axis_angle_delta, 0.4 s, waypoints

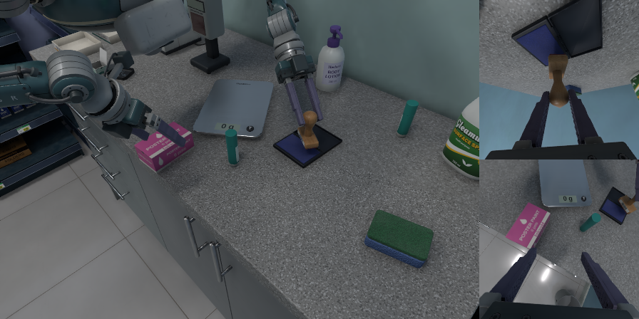R 228 -128 147, -1 51 -86, 97 20 11, 80. L 429 132 105, 62 -47 -63, 61 79 0, 33. Camera 673 -436 569, -45 56 -69, 81 58 -6

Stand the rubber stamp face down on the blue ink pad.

right position: -7.5 -0.9 -5.4; rotation: 0.56 0.25 -0.79 18.1
left position: -2.0 -1.0 -2.6; rotation: 0.00 0.00 -1.00 3.0; gripper: 0.1
